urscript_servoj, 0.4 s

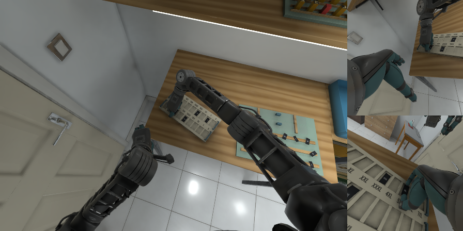R joints 50 13 -51 45 79 -91 -109, 547 -116 15, 1 0 -100, -62 78 0, 19, tips 16 23 107, 17 69 108, 6 45 63, -10 43 55. L joints 15 20 -51 136 -6 -106 52, 368 48 179, 0 0 -100, -100 0 0, 96, tips 15 12 123, 21 -106 124, 4 -106 125, -13 -107 122. Torso joints 556. Base. Head -15 66. Camera 217 -16 757, 39 -11 -92, -27 -96 0
servoj([0.8730, 0.2261, -0.8907, 0.7796, 1.3861, -1.5844, -1.9099]) # right
rq_move(204) # right
set_thumb([0.016, 0.023, 0.107]) # right
set_index([0.017, 0.069, 0.108]) # right
set_middle([0.006, 0.045, 0.063]) # right
set_ring([-0.010, 0.043, 0.055]) # right
servoj([0.2551, 0.3506, -0.8927, 2.3698, -0.1019, -1.8582, 0.9083]) # left
rq_move(0) # left
set_thumb([0.015, 0.012, 0.123]) # left
set_index([0.021, -0.106, 0.124]) # left
set_middle([0.004, -0.106, 0.125]) # left
set_ring([-0.013, -0.107, 0.122]) # left
set_torso([0.556])
set_base([0.000, 0.000, 0.0000])
set_head([-0.2686, 1.1596])

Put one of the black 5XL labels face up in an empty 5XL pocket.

servoj([0.8724, 0.2287, -0.8896, 0.7861, 1.3866, -1.5864, -1.9057]) # right
rq_move(199) # right
set_thumb([0.015, 0.020, 0.107]) # right
set_index([0.017, 0.071, 0.108]) # right
set_base([0.000, 0.000, -0.0001])
